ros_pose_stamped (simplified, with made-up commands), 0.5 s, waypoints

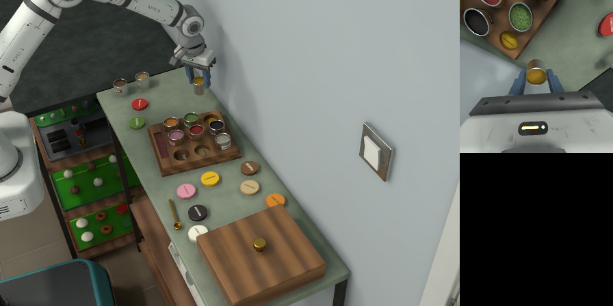R 676 141 113, 9 8 -99, -68 73 0, 43. Base. Camera 319 -1281 1186, 22 70 -68, 94 -33 -4
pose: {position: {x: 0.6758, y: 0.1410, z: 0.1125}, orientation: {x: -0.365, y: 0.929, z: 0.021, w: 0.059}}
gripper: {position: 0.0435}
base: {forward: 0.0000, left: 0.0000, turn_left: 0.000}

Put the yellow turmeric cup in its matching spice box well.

pose: {position: {x: 0.6790, y: 0.0591, z: 0.1035}, orientation: {x: -0.365, y: 0.929, z: 0.020, w: 0.059}}
gripper: {position: 0.0323}
